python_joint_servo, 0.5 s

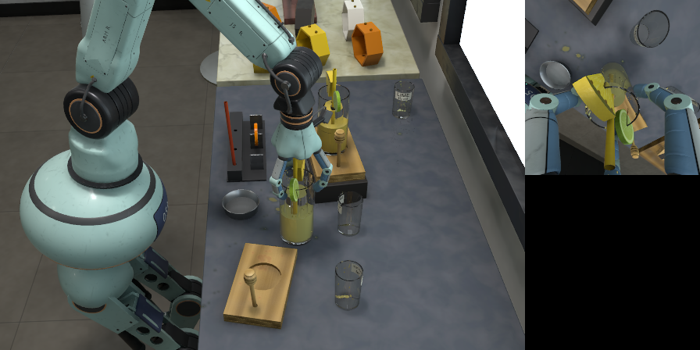R joints 25 10 113 5 51 46, 371 -176 159, 0 1 -100, 28 -96 -1, 64, tips 0 -40 146, 35 20 146, -35 20 146. Torso joints 272. Base. Camera 306 -1176 997, 0 78 -63, 100 -3 -4
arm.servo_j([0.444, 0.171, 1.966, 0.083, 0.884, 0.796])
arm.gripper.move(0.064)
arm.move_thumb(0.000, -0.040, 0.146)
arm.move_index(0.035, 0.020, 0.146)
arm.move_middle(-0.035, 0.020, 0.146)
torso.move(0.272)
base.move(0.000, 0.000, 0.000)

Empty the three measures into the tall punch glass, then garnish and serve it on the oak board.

arm.servo_j([0.478, 0.153, 1.954, 0.086, 0.917, 0.757])
arm.gripper.move(0.049)
arm.move_thumb(0.000, -0.029, 0.143)
arm.move_index(0.020, 0.012, 0.142)
arm.move_middle(-0.019, 0.011, 0.141)
